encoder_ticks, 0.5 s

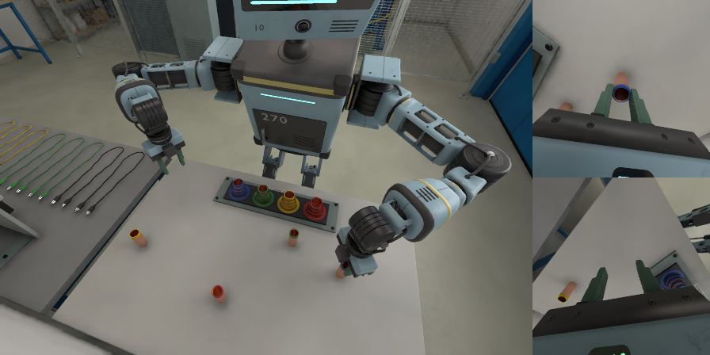R joints 103 74 -76 130 92 -96 -5, 366 -328 146, -1 1 -100, -87 49 1, 51. L joints 107 52 -93 102 86 -83 -10, 497 274 70, 1 -1 -100, 87 49 0, 29. Torso joints 447. Base. Camera 801 143 727, -62 -20 -75, -31 95 0
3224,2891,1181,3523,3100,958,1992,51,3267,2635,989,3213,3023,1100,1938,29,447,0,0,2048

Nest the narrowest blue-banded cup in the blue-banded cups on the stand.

3224,2891,1181,3523,3099,958,1991,51,3324,2609,1036,3271,3078,1019,2019,18,447,0,0,2048
